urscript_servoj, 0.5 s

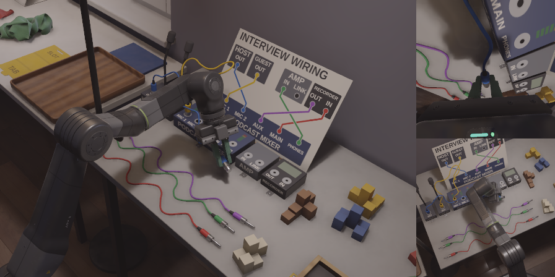R joints -4 42 47 -25 97 -67, 662 -110 63, -7 -43 -90, 94 -33 9, 18. Torso joints 129. Base. Camera -89 -744 974, 56 52 -65, 70 -71 4
servoj([-0.0727, 0.7389, 0.8128, -0.4408, 1.6864, -1.1660])
rq_move(213)
set_torso([0.129])
set_base([0.000, 0.000, 0.0000])

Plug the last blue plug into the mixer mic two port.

servoj([-0.0800, 0.6750, 0.7643, -0.2519, 1.6170, -0.9060])
rq_move(255)
